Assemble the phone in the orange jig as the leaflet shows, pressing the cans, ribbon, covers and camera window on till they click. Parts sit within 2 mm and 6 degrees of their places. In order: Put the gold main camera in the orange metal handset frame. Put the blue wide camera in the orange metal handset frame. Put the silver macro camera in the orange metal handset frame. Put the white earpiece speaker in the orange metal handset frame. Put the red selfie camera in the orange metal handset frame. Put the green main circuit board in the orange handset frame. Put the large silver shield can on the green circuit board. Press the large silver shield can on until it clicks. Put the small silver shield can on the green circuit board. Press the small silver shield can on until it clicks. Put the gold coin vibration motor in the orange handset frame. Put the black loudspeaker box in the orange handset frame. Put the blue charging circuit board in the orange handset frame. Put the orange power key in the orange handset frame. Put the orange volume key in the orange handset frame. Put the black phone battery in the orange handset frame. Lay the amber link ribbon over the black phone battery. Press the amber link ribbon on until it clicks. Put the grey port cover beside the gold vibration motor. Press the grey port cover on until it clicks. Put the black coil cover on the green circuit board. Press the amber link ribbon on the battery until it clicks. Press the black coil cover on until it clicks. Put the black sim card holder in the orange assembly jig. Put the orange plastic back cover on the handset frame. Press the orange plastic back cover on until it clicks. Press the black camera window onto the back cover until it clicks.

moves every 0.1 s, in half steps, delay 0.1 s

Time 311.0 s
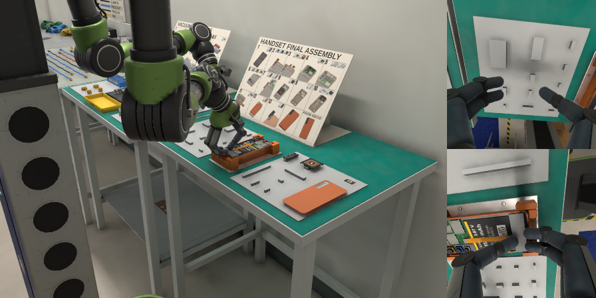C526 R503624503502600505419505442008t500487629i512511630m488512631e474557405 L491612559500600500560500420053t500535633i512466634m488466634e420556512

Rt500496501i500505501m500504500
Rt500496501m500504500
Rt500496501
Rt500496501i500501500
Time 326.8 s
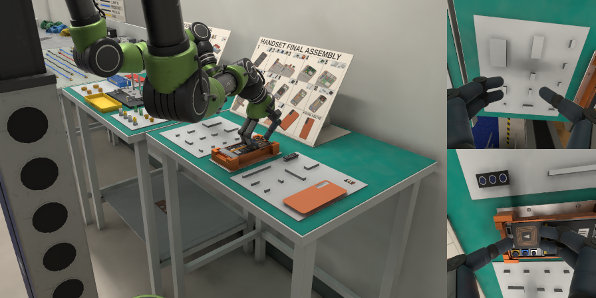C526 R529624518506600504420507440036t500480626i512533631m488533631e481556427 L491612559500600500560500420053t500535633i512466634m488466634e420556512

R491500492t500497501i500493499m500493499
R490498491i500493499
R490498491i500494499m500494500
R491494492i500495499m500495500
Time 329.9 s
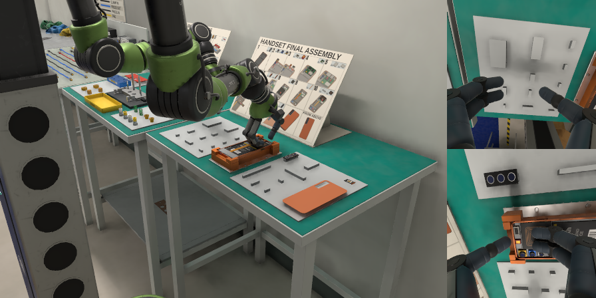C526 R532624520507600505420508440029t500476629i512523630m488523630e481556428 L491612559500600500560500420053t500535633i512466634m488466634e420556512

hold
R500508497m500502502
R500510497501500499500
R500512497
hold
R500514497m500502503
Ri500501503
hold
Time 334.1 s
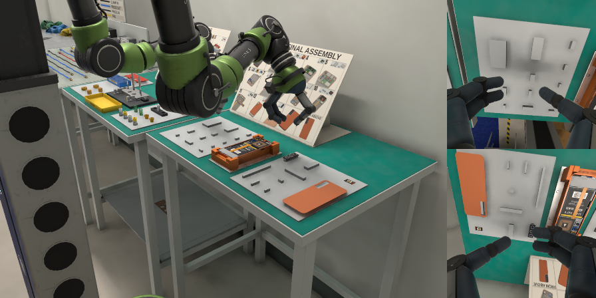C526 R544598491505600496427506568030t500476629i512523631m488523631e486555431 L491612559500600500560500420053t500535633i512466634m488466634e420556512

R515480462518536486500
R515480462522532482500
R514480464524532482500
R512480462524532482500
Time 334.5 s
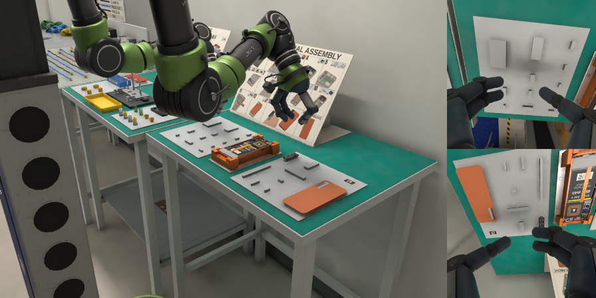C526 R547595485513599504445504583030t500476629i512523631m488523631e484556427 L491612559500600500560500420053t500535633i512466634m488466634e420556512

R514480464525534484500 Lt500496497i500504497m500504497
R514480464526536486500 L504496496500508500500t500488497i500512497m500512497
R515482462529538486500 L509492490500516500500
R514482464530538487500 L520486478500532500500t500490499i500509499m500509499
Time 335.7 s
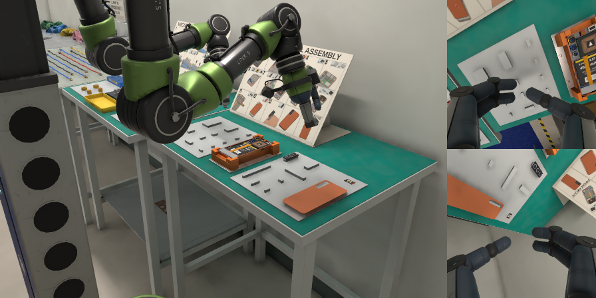C526 R556585468548581533512457589030t500476629i512523631m488523631e471557409 L503605548509599506508505400012t500514627i512485630m488485629e426555513

R512482465553568510500 L537474458523550475500t500500501i500501500m500501500
R514482467556572515500 L537474458524554476500t500497499i500503499m500503499
R515480465558576519500 L537474458526556477500t500502502i500499501m500499501
R515480465558580525500 L539474457530560478500t500498499i500502500m500502500
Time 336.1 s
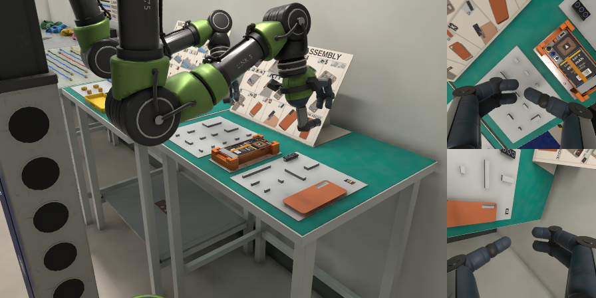C526 R559582463558573536545435561030t500476629i512523631m488523631e467557407 L510601541527595514481519404008t500513627i512487629m488487629e423556509

R515480465558580528500 L536474457533562478500t500502502i500499502m500500502
R514480467559580534500 L536474457536566481500
R514480467557578535500 L537474458539570484500m500499501
R517478467555576538500 L537474458542576486500
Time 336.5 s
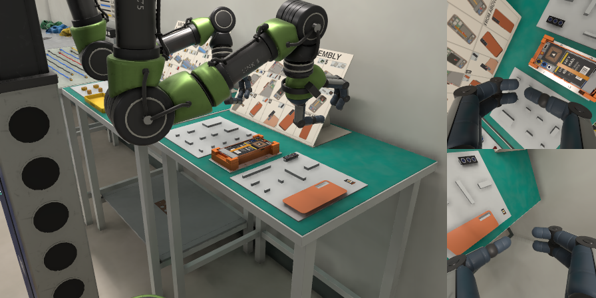C526 R562579457563571532572432509030t500476629i512523631m488523631e465557408 L517596534544588518453540421009t500513629i512487630m488487630e422557506

R517478467553572540500 L537474458545580489500
R517478466548568540500 L537474458546582493500
R517478467543562541500 L539472460548584497500
R517478467536558540500 L539472460548586503500
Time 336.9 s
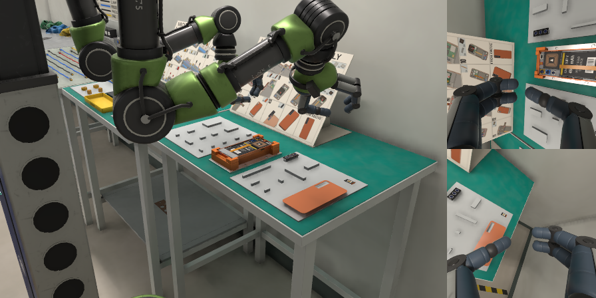C526 R564576452560575528579451463030t500476629i512523631m488523631e467557411 L523593528556581516431557455010t500514629i512487631m488487631e422557504

R517478467532552539500 L540472461549586509500
R517478467528548538500 L539472460549586514500
R517478467523546537500 L540472461546584517500
R517478467518542534500 L539472460544580523500
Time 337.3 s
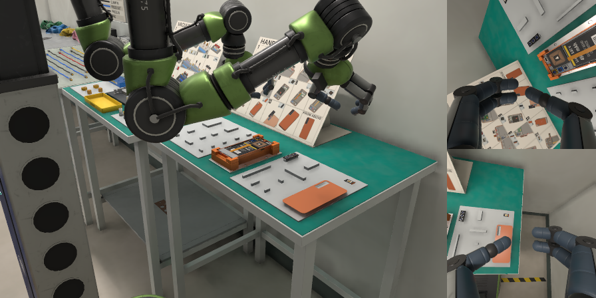C526 R567572447550582526569480430030t500476629i512523631m488523631e473558412 L530588522561578509421561511010t500514629i512487631m488487631e428556503

R517478467515540532500 L540472461541576526500
R517478467510538531500 L542470459538572529500
R515478468509536529500 L542470459536566532500
R515478468506536527500 L542470459532562534500
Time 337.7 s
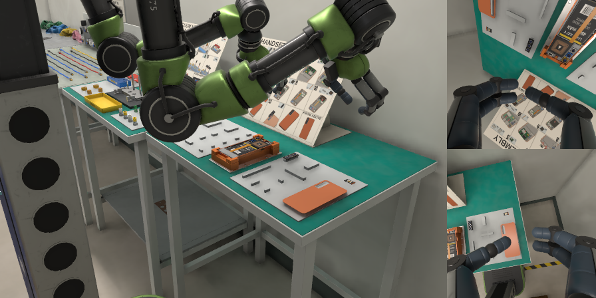C526 R570569440538589524548503412030t500476629i512523631m488523631e480558412 L538583514551586502433538564010t500514629i512487631m488487631e438553501

R515480468504536525500t500496500i500504500m500504500 L542470459526556534500
R515478468501536523500t500492500i500508500m500508500 L542470459522552536500
R515480471500532521500i500507500 L537472461518546534500
R510484480499522516500 L527478473511532523500
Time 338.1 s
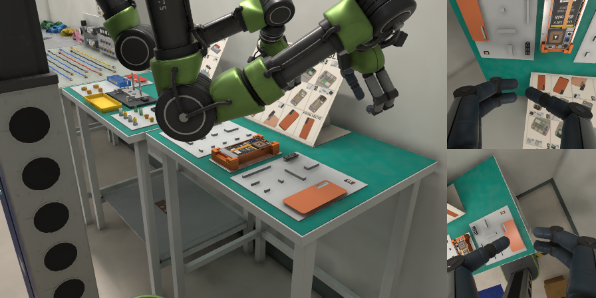C526 R573566435529593520530511405034t500474629i512525631m488525631e487557412 L544579508536593502452517586010t500514629i512487631m488487631e452547497

hold
L501494496
L494498500500502500500
hold
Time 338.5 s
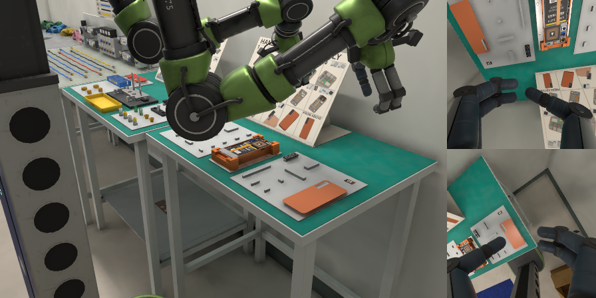C526 R575564432523596517517513402046t500468629i512531631m488531631e490556411 L549576503524597503467505594010t500514629i512487631m488487631e458544495

hold
hold
hold
L499500501
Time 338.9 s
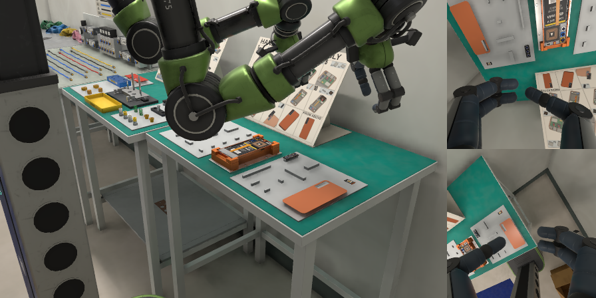C526 R575564432523596517517513402046t500468629i512531631m488531631e490556411 L548576504524597503467505594010t500514629i512487631m488487631e458544495

hold
hold
L496498502
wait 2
R502492491499512507500t500492509i500508509m500508509 L512490487502512513500
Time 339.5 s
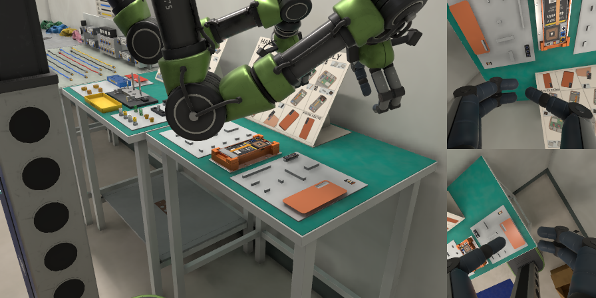C526 R575564432523596517517513402046t500468629i512531631m488531631e490556411 L549576504524597503467506594010t500514629i512487631m488487631e458544495

R509486481496524513500t500496504i500504504m500504504 L528480474504524525500
R514480472494534519500t500489513i500511513m500510513 L540472464503532535500
R518480468494536522500t500496505i500504505m500503505 L543472461501536538500
R517478467494538522500t500490509i500511509m500511509 L542472459502544528500
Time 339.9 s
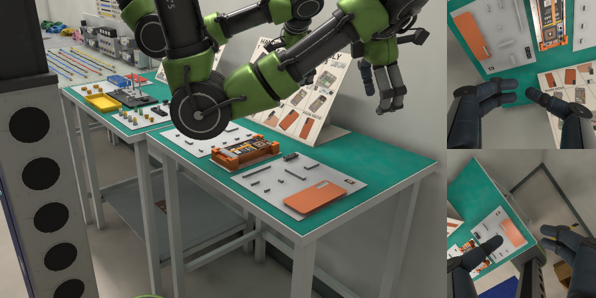C526 R576562429519597513506512401059t500462637i512537638m488538638e493556411 L552574501513599502477501597010t500514629i512487631m488487631e466538493

R515478468493540520500t500497504i500503504m500503504 L539470460502554515500
R514476469491542519500t500489503i500510503m500510503 L536470460500562506500
R514476469490542518500t500498501i500501501m500501501 L535470461500566500500
R514478469491544516500t500491500i500508500m500509500 L537470461500568500500
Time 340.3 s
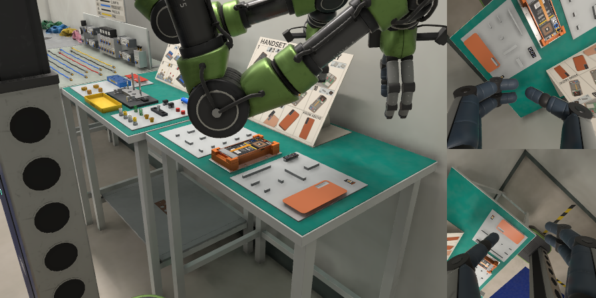C526 R579559423509599506482508402077t500453645i512547646m488547646e500554410 L559570493500600502506498600010t500514629i512487631m488487631e474531490

R515480468492546515500t500497500i500503500m500503500 L539472462501568499500
R515480468496550510500t500489500i500511500m500511500 L540472461500568497500
R514480469497550506500t500487501i500517500m500517500 L539472460500568497500
R510482477499542501500t500481501i500517501m500517501 L537472461500566497500
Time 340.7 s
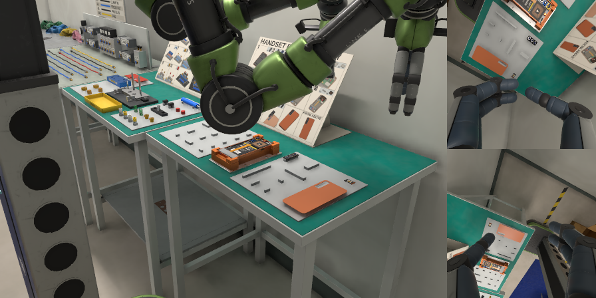C526 R582556419501600501460501408089t500447645i512552647m488552647e505553409 L565566488500600502539498592010t500514629i512487631m488487631e475529487

R505486483499530499500 L535472464500562497500
Rt500491499i500507499m500507499 L525478472499550499500
R498496496499508499500i500504499m500504499 L517484481499536499500
L509492490
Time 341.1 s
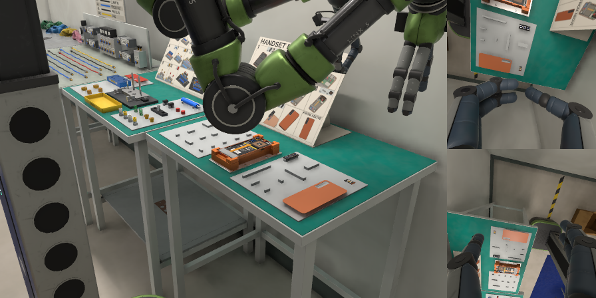C526 R584554414500600500439500421126t500427646i512571647m488571647e506552409 L573561480501600502573498568010t500514629i512487631m488487631e477527486

hold
hold
hold
hold
hold
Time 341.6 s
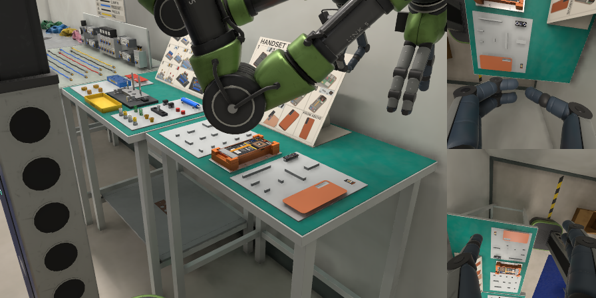C526 R584554414500600500438500422126t500425645i512574646m488574646e506552409 L574560479502600501579498562010t500514629i512487631m488487631e477526486

hold
R496496502 L494496500500502500500
hold
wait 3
R497504500 L496504502
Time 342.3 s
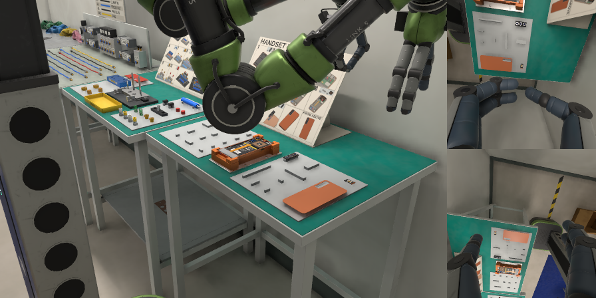C526 R584554414500600500438500421126t500425645i512574646m488574646e506552409 L574560479502600501579498561010t500514629i512487631m488487631e477527486

R497512500e503514500 L496514502e503512500
R496526502e503528500 L496526502e503526500
R496538502e506542500 L497538500e503540500
R497548500e503550500 L497548500e503548500
